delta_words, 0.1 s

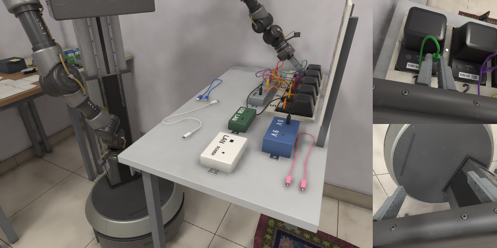R -333 733 912, -5 98 20, -94 -11 32, 110. L 547 376 1225, 61 71 -35, -49 0 -87, 11. Base. Camera 1239, -2 48 87, 100 4 0

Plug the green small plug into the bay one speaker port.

R right 0 L left 1 down 5 tipaway 0 close 11 B500500500
